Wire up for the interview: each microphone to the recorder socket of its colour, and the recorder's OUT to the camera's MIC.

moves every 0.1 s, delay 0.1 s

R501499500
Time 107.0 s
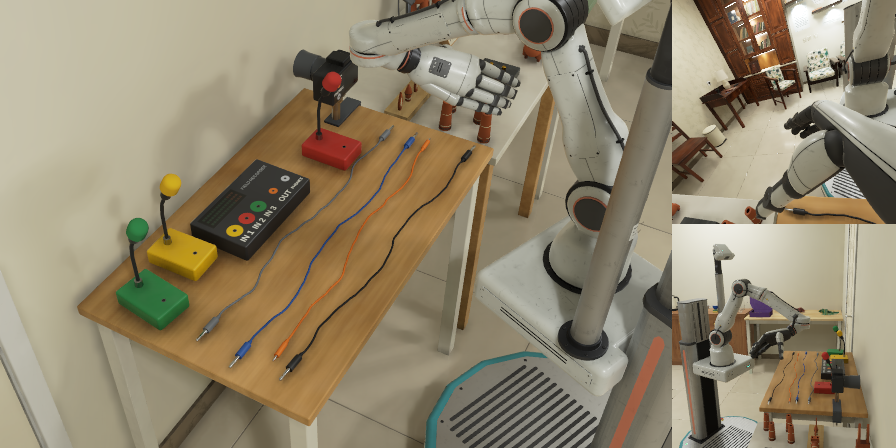C543 R581748640553560560578495437137t521485675i530648677m506649678r482650673l460647646e590668562

Ri499500500m500498500
Ri497500500m500473498r500485502l500497502
Ri494500500m501437479r501441491l502469509
Ri493500499m502424446r502417458l509424494
Rm503448440r503433425l510416454
Rm502480459r502472437l506449436
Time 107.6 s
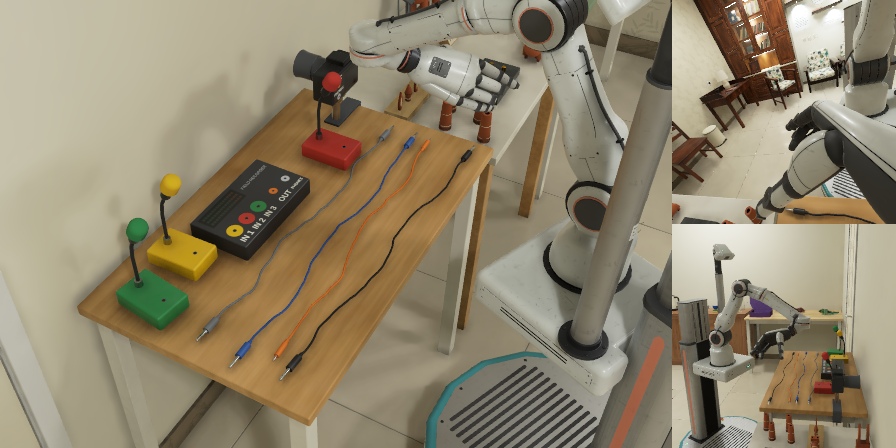C543 R580748640553560560578495437109t521484675i524647677m507582652r483585659l464605654e590668562

Rm501496485r501496469l501488453
Rm500499491r501500493l500501482
Ri500501500r501500497l501501493
R498499497499498500500t500506501i500496500r500500498l501501495
R493499495498494499500t500511501i500490500
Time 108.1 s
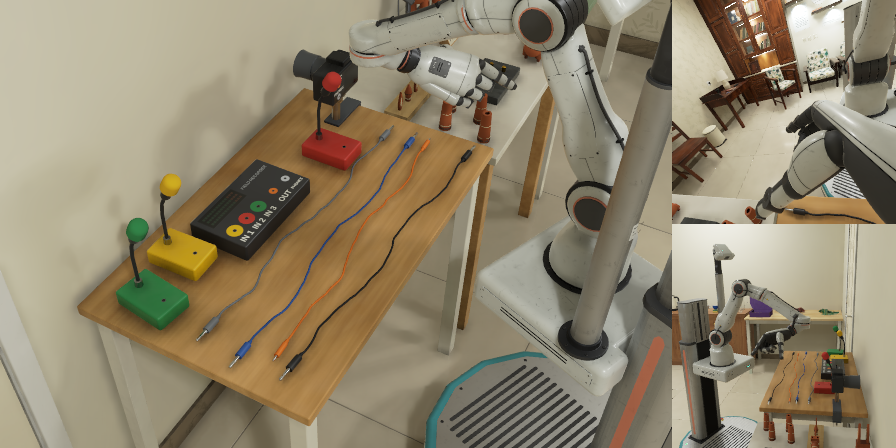C543 R580748640553560560578495437097t521484675i522643678m509562607r486557595l469554588e590668562

R486499491497489499500t500514501i500488500
R479498487496484498500t500513500i500489500
R474498484495481497500t500512500i500488500
R471498482495479497500t500512500i500489500
R471498482494479497500t500512500i500489500
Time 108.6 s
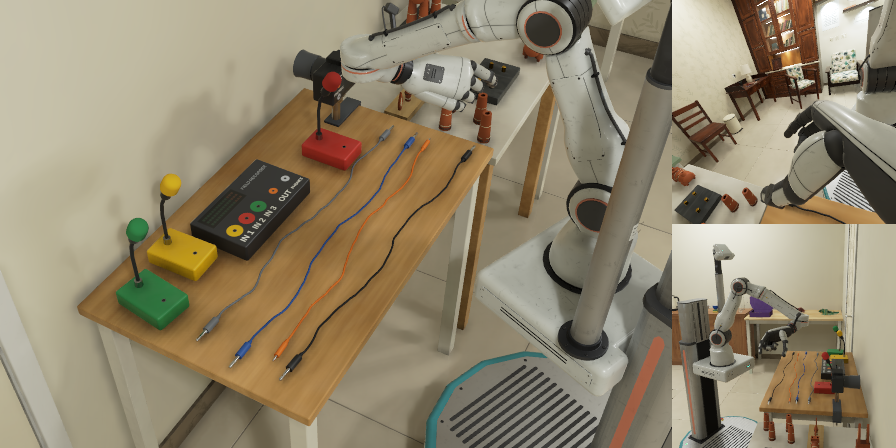C543 R570748635540562567590488458069t522504677i522625678m509562606r486557594l470555584e590666555

R471497482494478497500t500511500i500488494
R471497483494479498500t500509498i500488488
R471497483494479498500t500509492i501489480
R471497483494479497500t500510485i501490485
R471498482494478497500t500506488i502490492
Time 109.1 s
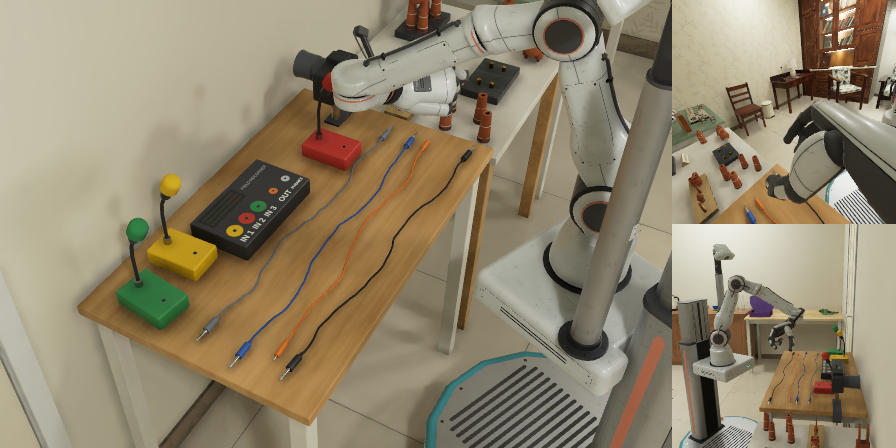C543 R552747626515568571598480498040t522522674i522604664m509562606r486557594l470555584e594663546

R470497483494478498500t500504490i501490498
R471497483494478497500t502508492i501494500
R470497483494478497500t502512494i500495500
R471497482494478497500i501496500
R471497482494478497500t501507499
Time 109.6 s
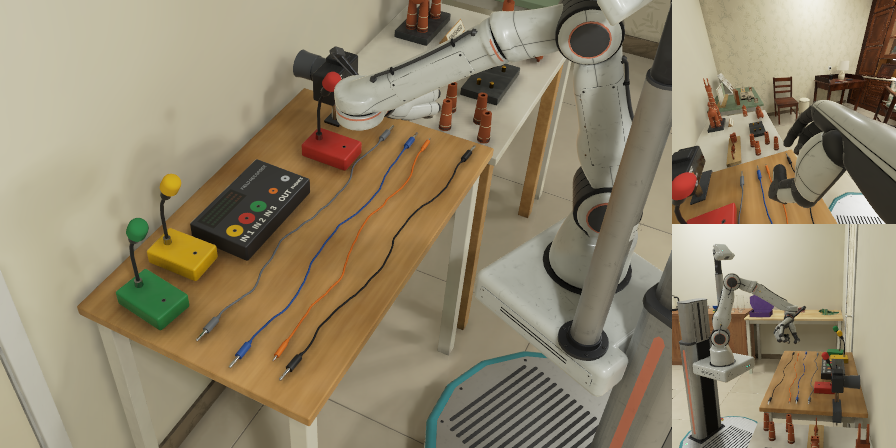C543 R533747616491576565588476540020t523535656i524592657m509561605r486557594l470555584e600660539

R470497483494478498500t500503500i500498500
R470497483494478498500
R470497482494478497500t500502500
R470497482495478497500t500500499i500498499
R470497482495478498500t501504497i501494497m500501497r500501497l500500498
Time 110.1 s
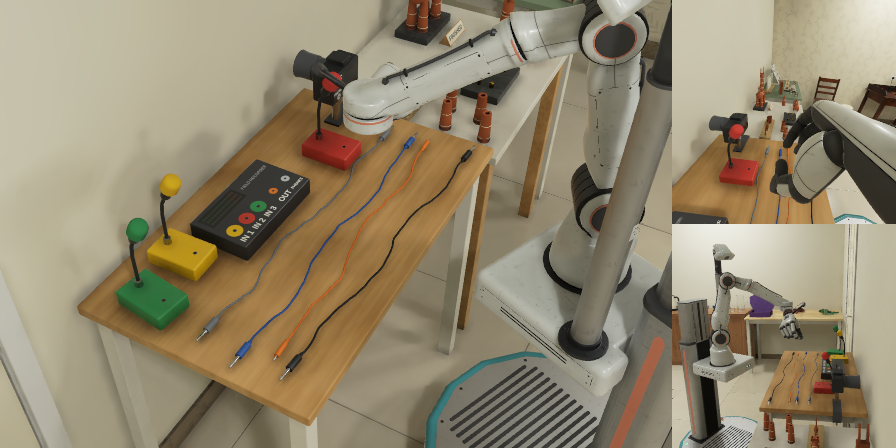C543 R514746606473583549563477574012t524543655i525589657m509561605r486557594l470555584e607658536

R470497482494477498500t500501499i500498499m500501500r500500499l501500500
R470497482494477497500t501504499i501497499m500500498r500500498l501500499
R470497482495478497500t500500501i500503501m500500502r500500502l500500501
R470497482495478498500l500500501
R471497481495478498500i499502501
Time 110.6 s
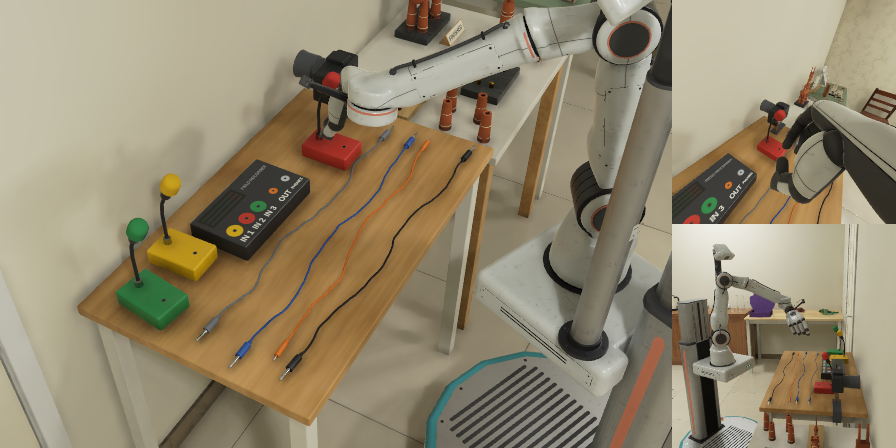C543 R496746594463589527525482595007t525546653i526586656m509562604r486557592l470555583e611658536

R471498481495477498500
R470498481496477499500
R469499480496478499500
R470500479496478499500
R470501479497477500500
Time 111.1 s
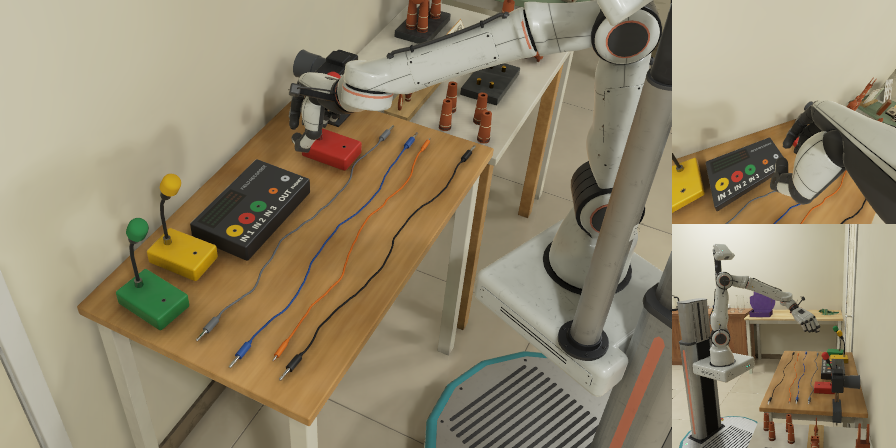C543 R479746581462592504482489598009t525545654i525589657m509562605r486557594l470555585e610658536

R471501480497478500500
R472501480498480501500
R478502483498484501500
R486502488499489501500
R492500495499493502500
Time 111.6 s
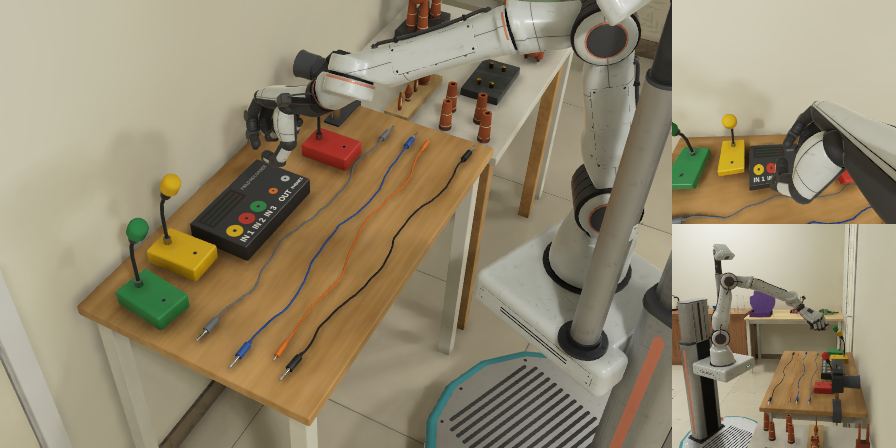C543 R463747569466593486446493584009t525545654i525589657m509562605r486557594l470555585e604659538

hold
hold
hold
hold
hold
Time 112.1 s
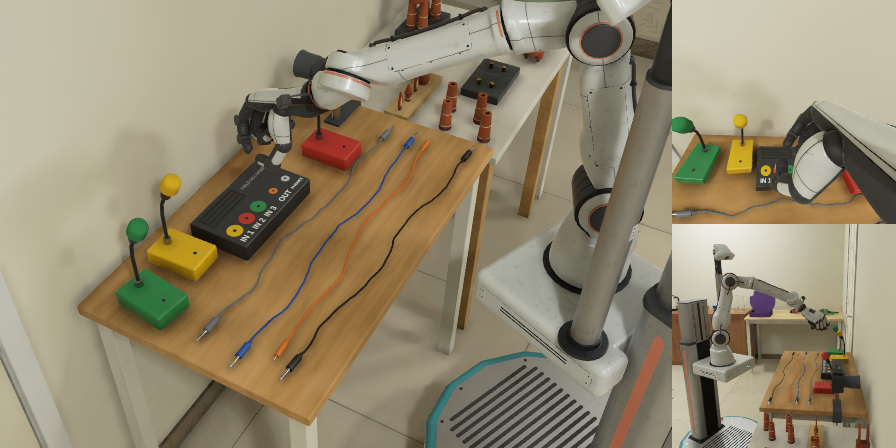C543 R461747567466592483441493581009t525545654i525589657m509562605r486557594l470555585e603659538

hold
R502499500
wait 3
B502499505
B507496517
B514492533
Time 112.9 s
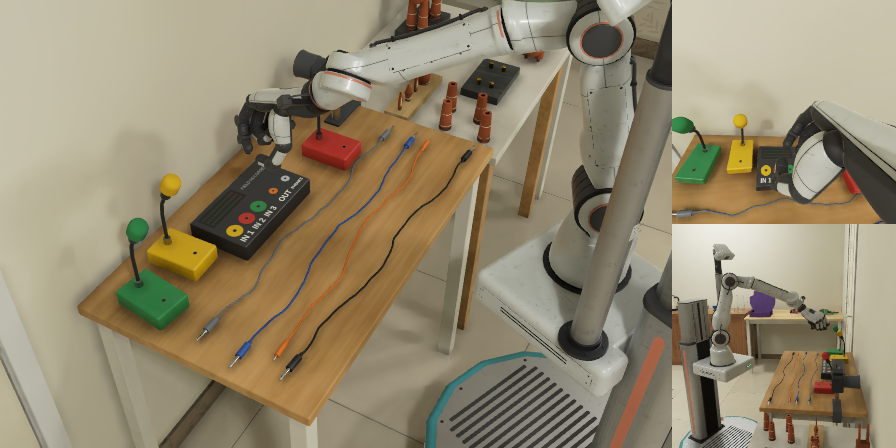C543 R460747567466592483441493580009t525545654i525589657m509562605r486557594l470555585e603659538

B521489547
R501499501 B527486558
B530485565
B530485567
B528486565
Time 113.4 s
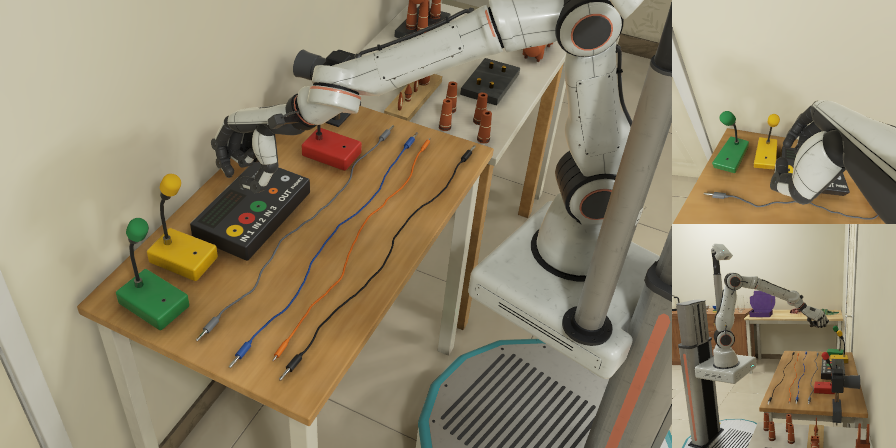C543 R453747547469592477427493568009t525545654i525589657m509562605r486557594l470555585e598659545

B525487560
B521489549
R502499501500500500500 B515492535
B508495519
hold
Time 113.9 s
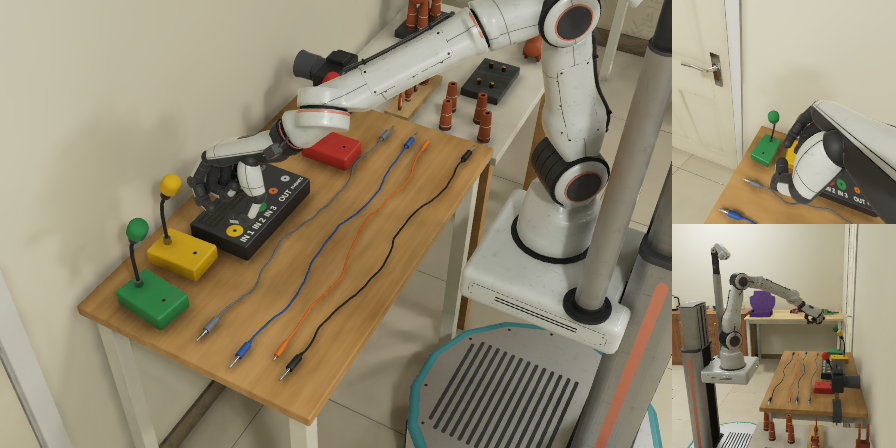C543 R448748524475593472415493552009t525545654i525589657m509562605r486557594l470555585e590659552

hold
hold
hold
hold
R501501501
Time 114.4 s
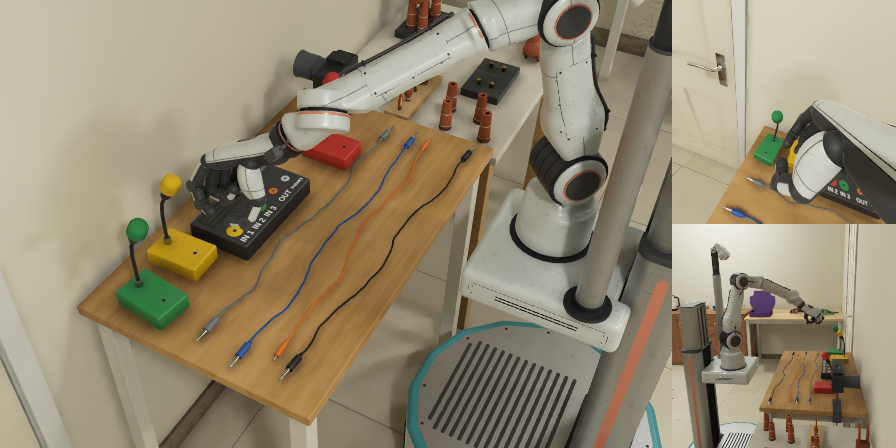C543 R448748523475593471414493551009t525545654i525589657m509562605r486557594l470555585e590659552

R501506500e500507500
R501512500e500514500
R501517500e500519500
R501520501e500520500
R501524501e499521500
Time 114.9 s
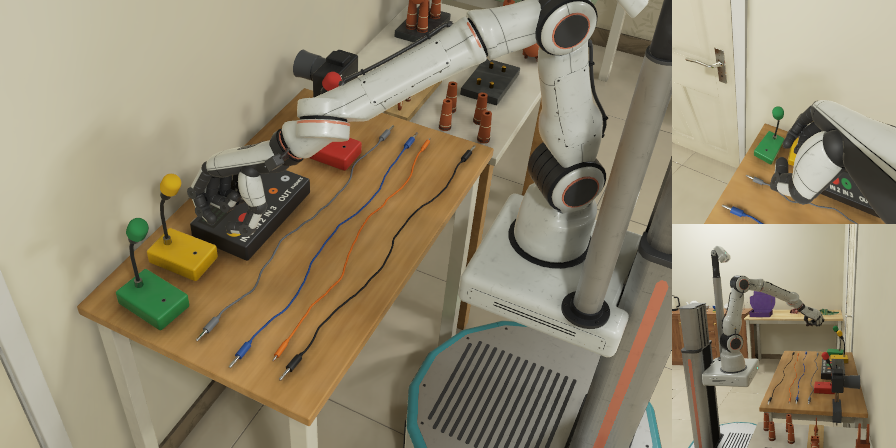C543 R448753523475593471414493551009t525545654i525589657m509562605r486557594l470555585e590664552

R501524501e499521500
R501521500e500521500
R501519500e500521500
R501518501e500521500
R501519501e500521500
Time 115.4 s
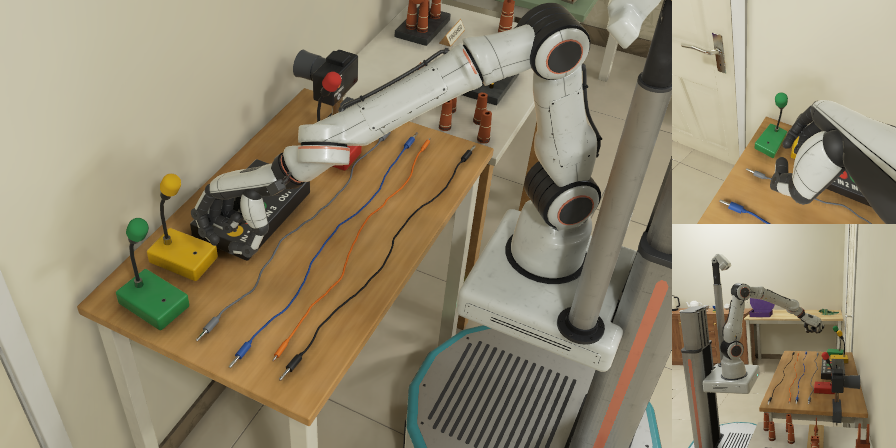C543 R448766523475592471414493551009t525545654i525589657m509562605r486557594l470555585e590676552

R501520501e500521500
R501521500e500521500
R501521500e499521500
R501518500e500520500
R501519501e500520500
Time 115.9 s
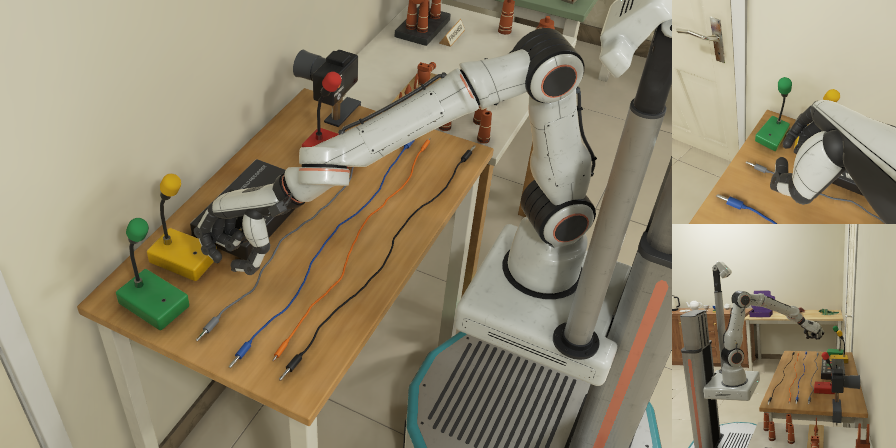C543 R448777523475592471414493551009t525545654i525589657m509562605r486557594l470555585e590688552

R501519501e500520500
R501519501e500520500
R501519500e500520500
R501517500e500520500
R501519500e500520500
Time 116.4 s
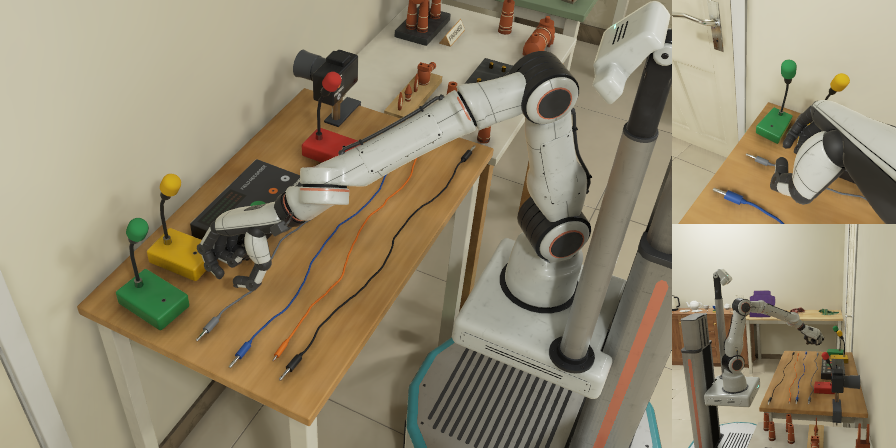C543 R448788523475592471414493551009t525545654i525589657m509562605r486557594l470555585e590699552

R501519501e500520500
R501519501e500520500
R501516501e501520500
R501513500e502520500
R501508500e501515500
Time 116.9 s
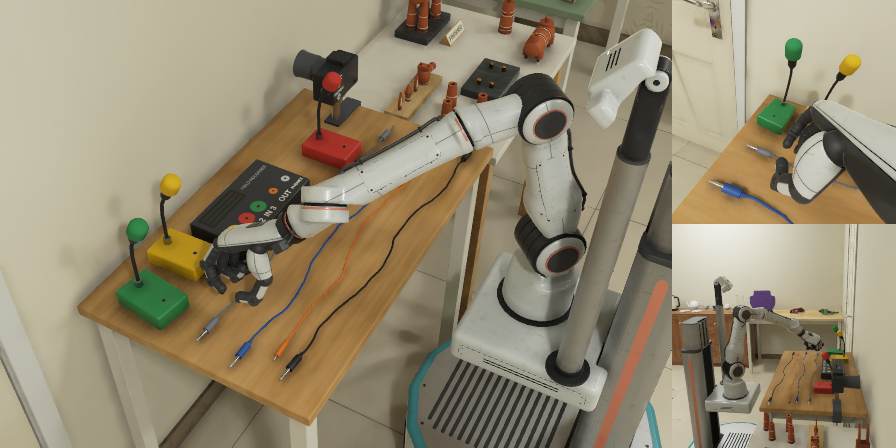C543 R448799523475592471414493551009t525545654i525589657m509562605r486557594l470555585e590710552

R501504500
hold
R501500501
hold
hold
R492504496
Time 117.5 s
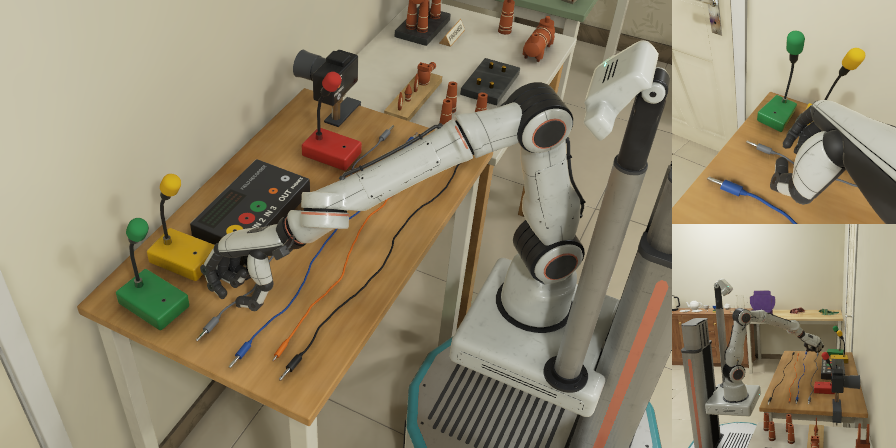C543 R448802523475592471414493551009t525545654i525589657m509562605r486557594l470555585e590714552

R483509492
R479517490
R481520490
R486520493
R492518496500501501500
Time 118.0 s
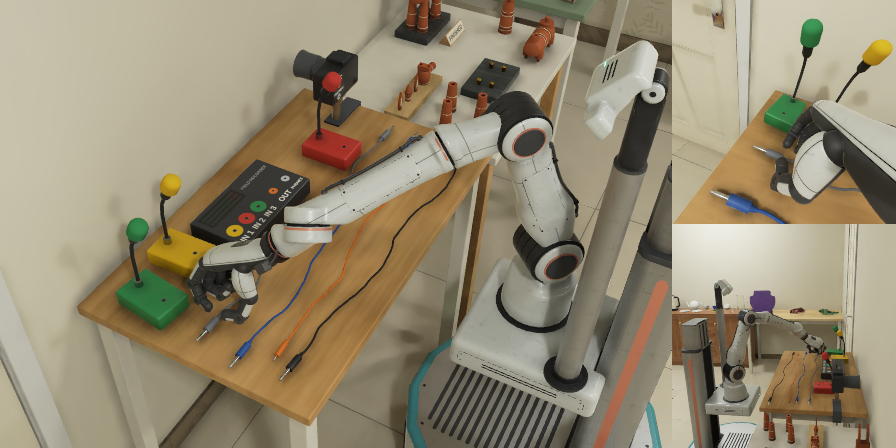C543 R440809519476593471414494551009t525545654i525589657m509562605r486557594l470555585e580717549

R497515499
R500512500
R500512500
hold
Rt499499502i500501500
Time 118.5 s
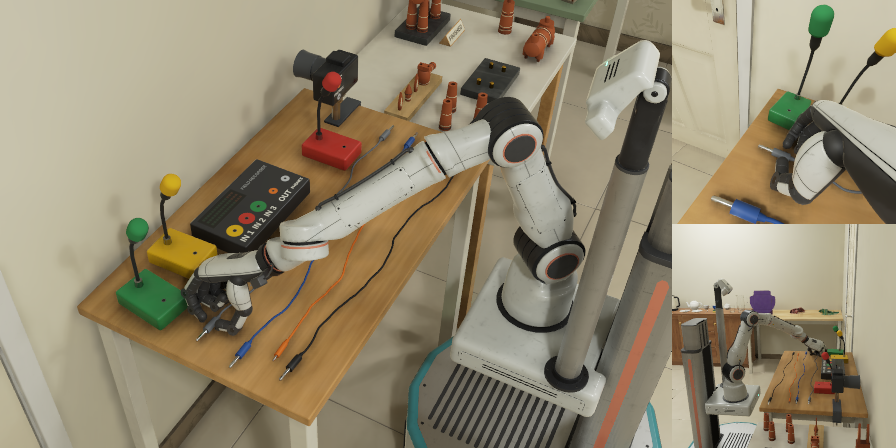C543 R437813518473592472415491552009t525545653i525588656m509562605r486557594l470555585e577718548

Rt499499503
Rt499501502i500498500
Rt499503502i500496500
Ri501495500
Rt499502502i500495500
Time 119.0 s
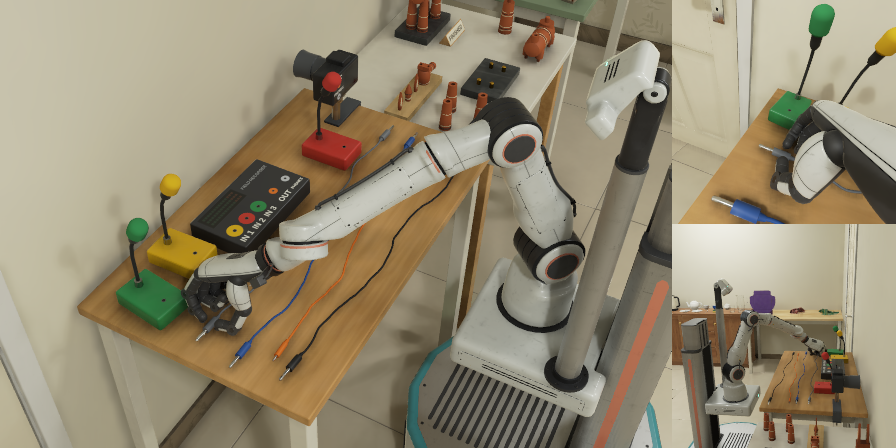C543 R437813518474592472415492552006t525547653i525587657m509562605r486557594l470555585e576718548

Rt499501502i500495500
Ri501495500
Rt499496502i500498500
Rt499500501i501497498m500500499r500500498l500500499
Rt499505499i501493496m500500495r500500496l501500496
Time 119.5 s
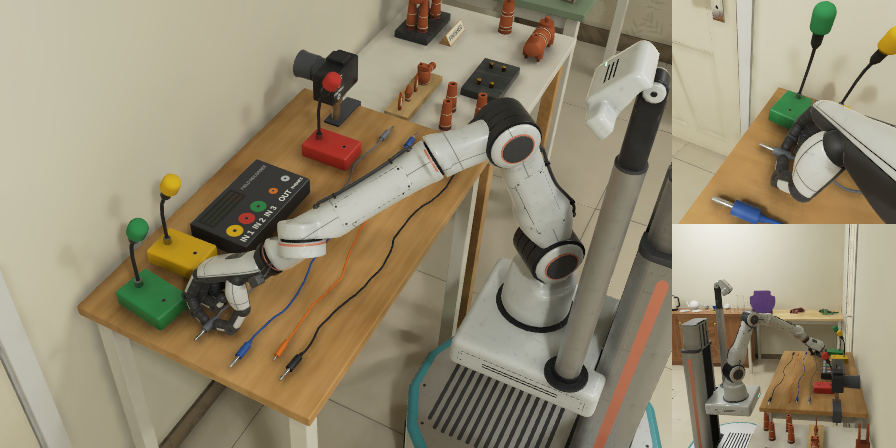C543 R437813518475592471415493552001t526549652i526581657m509562605r486557594l470555585e576719548

Rt500510497i502490494r500500496l501501496
R501508501t500509498m500500495r500500496l501501496
R501504501t500510498i502490495m500500496r500500496l501501496
R500500501m500500496r500501496
R500495501m500500496r500501496l500501497
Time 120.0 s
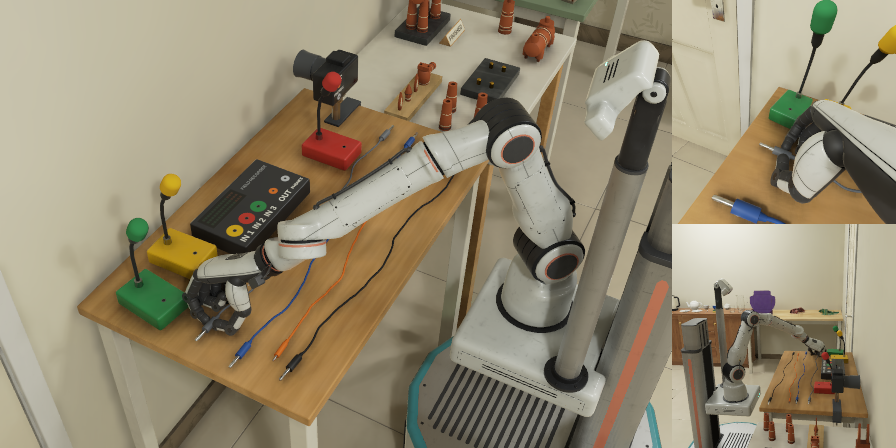C543 R438814517475592471415493552000t526550651i527580655m509562598r486557588l470557579e576719548

R501490501t500510497i501489495m500500496r500501496l500501497
R501485501t500509497i501490496m500500496r500501496l500501497
R501484501t500505499i501494498m500500496r500501496l500501497
R501486501t501504499i501495498m500501496l500501497
R501489500t501504499r499502498l500501498
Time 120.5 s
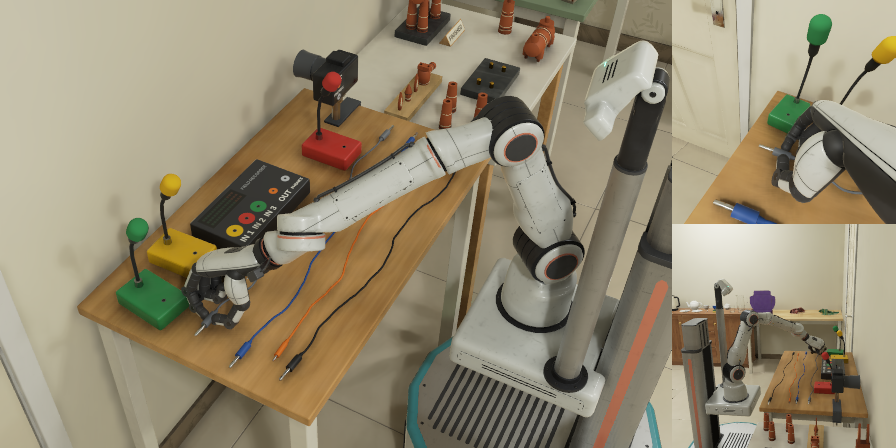C543 R437809518475593472415493552000t525550653i526580656m509562592r486559582l469558574e578718548

R501494500m500502498
Rr499502499
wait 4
R501499500
hold
hold
R500490497503498501500
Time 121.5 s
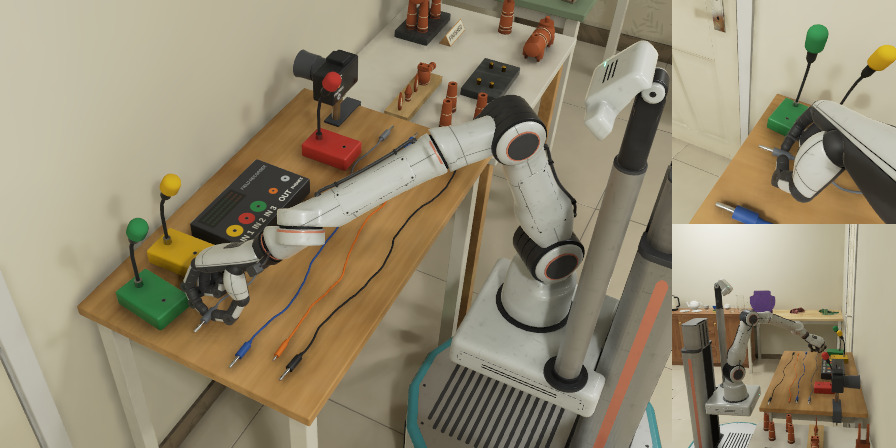C543 R437806518475593472415493552001t525550654i526580657m509564588r486561579l469559572e579718548

R498481492507496502500
R494470482512493503500t501506498
R489465473516490504500t501505498i501496498
R484460462518489505500i501495498
R481460456519489506500t501505498
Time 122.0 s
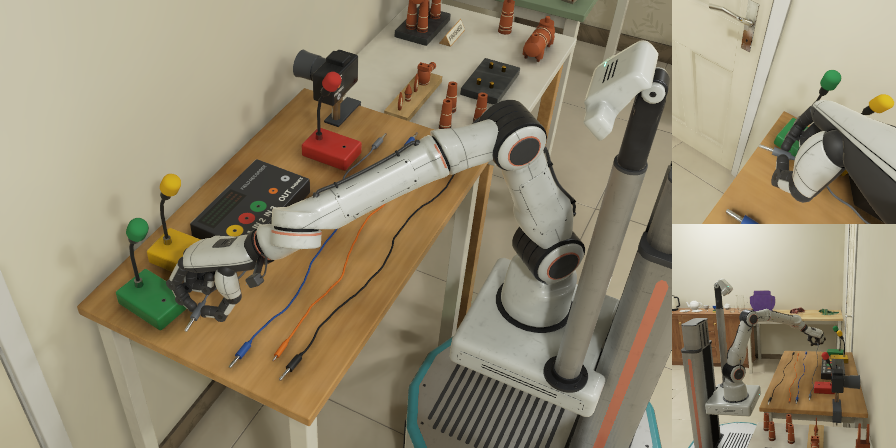C543 R433793509473595488410479538001t525550654i526580657m509564588r486561579l469559572e578718545

R481464454519488506500t501507497i501494497m500500501
R482466455520488506500t501508497i501492496
R486471464520489506500t501509496i501491495
R489476473520489506500t502510496i502490495
R494483491520489505500t501511495i502489494
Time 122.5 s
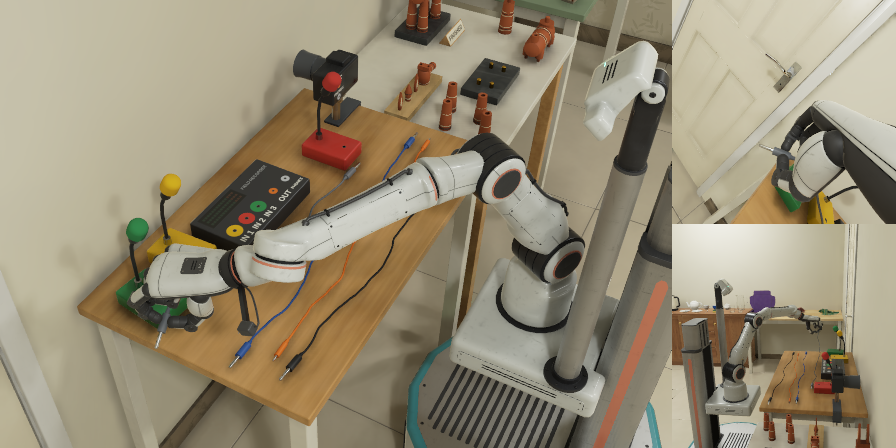C543 R423774488464592518408463506000t525551653i526580657m509564589r486561579l469559572e568726533

R500490509520490503500
R507498531521492501500t501513495i502488494
R512505547521494500500
R515510557520494499500
R516513562519495498500t502508496i502491496m500500499
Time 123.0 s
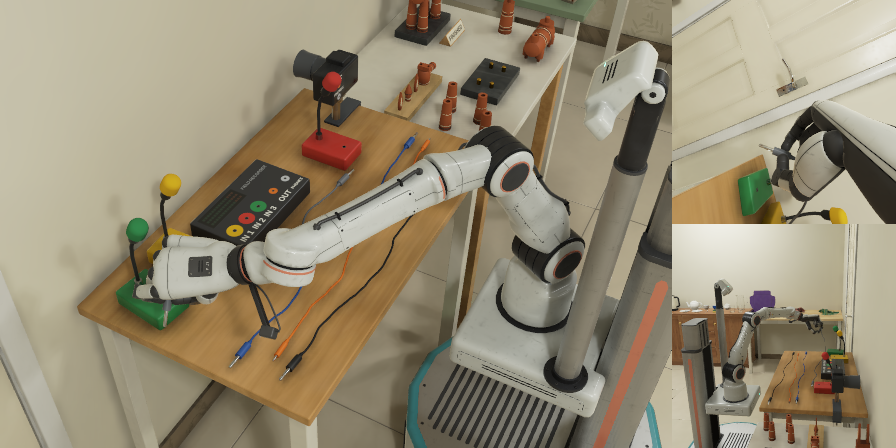C543 R425772503457578546410464476000t525551654i526580657m509564589r486561579l469559572e571724534

R514514563519496497500t501507497i501492497
R511514562519496496500t501506497i501493497
R506515564519496496500t501505498i501494497
R500516563519496496500
R494518558520496496500
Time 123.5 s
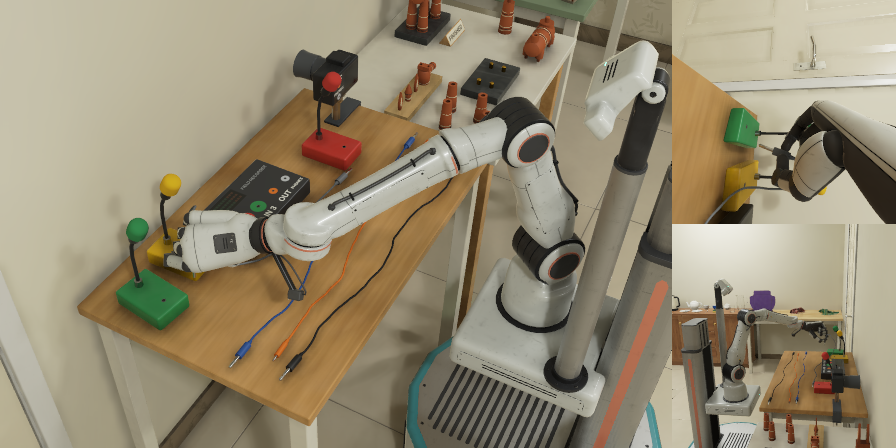C543 R430779538456559567411482457000t525551654i526580658m509564588r486561579l469559572e581717546

R490516549518496497500t501507497i502492496m500500501
R491513533514497497500t501508496i502491495
R494509518509498498500t501509496i502490495
R497504507505499499500t501511495i501489494
R500500502t501510496i501490495
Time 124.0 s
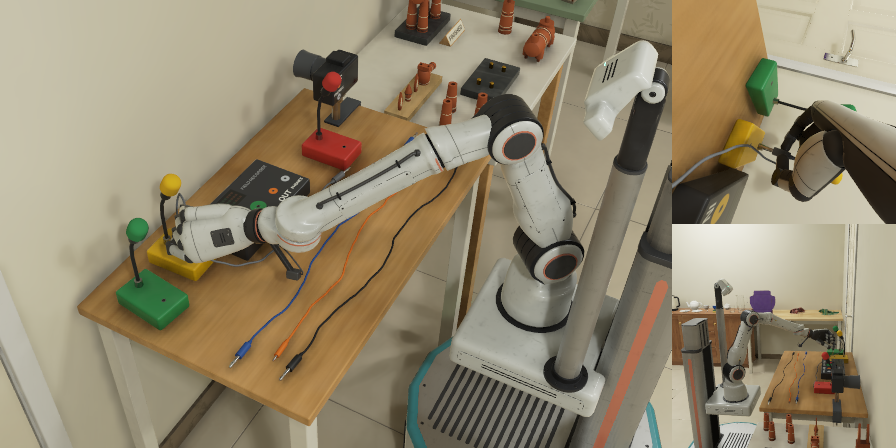C543 R426786559454543578414500449000t526551654i526580657m509564589r486561579l469559572e578718549

Rt501506497i501494497m500500499r500501499
hold
hold
hold
hold
R503504501502500501500
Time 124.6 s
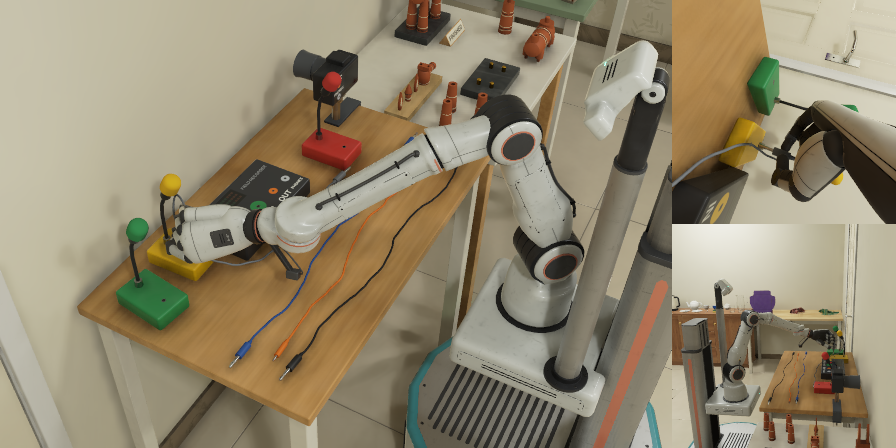C543 R426786559454542578414500449000t525551654i526580657m509564588r486561579l469559572e577718549

R504508501504500502500
R503507501504500502500m500500501
R500503502503500502500t501508496i501492496
R498503502t501507497i501494497
R498502503t501506497
